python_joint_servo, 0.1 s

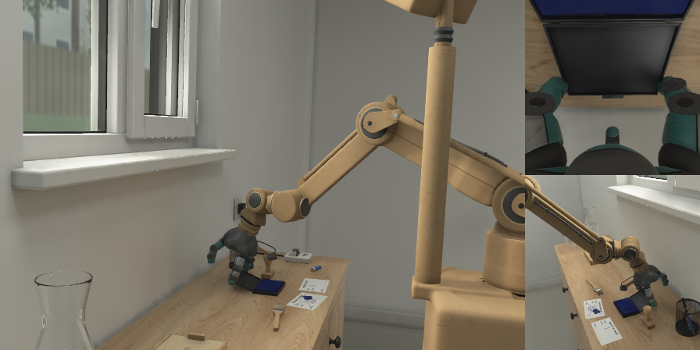R joints -68 65 132 10 67 -84, 289 721 55, 0 43 -91, -87 45 21, 112, tips 0 -72 120, 63 36 120, -47 27 123. Torso joints 130. Camera -1168 256 463, 96 25 -9, 25 -97 4
arm.servo_j([-1.181, 1.141, 2.308, 0.175, 1.165, -1.474])
arm.gripper.move(0.112)
arm.move_thumb(0.000, -0.072, 0.120)
arm.move_index(0.063, 0.036, 0.120)
arm.move_middle(-0.047, 0.027, 0.123)
torso.move(0.130)

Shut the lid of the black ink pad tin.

arm.servo_j([-1.158, 1.081, 2.406, 0.262, 1.037, -1.532])
arm.gripper.move(0.098)
arm.move_thumb(0.000, -0.061, 0.122)
arm.move_index(0.050, 0.029, 0.123)
arm.move_middle(-0.050, 0.028, 0.123)
